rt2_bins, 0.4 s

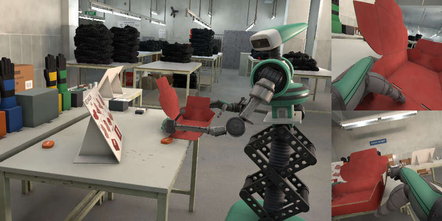R 418 -140 862, 51 75 -42, 81 -25 53, 96, tips 15 -12 123, 21 105 125, 4 106 125, -12 106 122, -28 102 104. L 550 179 797, -19 -82 -54, -87 39 -30, 96, tips 33 11 122, 21 -106 124, 4 -106 125, -13 -107 122, -29 -104 102. Base. Camera -86 1941 1305, 36 -91 -21, -92 -38 5

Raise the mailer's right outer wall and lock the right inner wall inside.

0 132 149 131 108 126 127 0 128 128 128 128 129 127 128 128 128 128 128 128 128 128 128 126 125 129 129 117 114 0 127 130 127 128 128 128 128 128 128 128 128 128 128 128 128 128 128 128
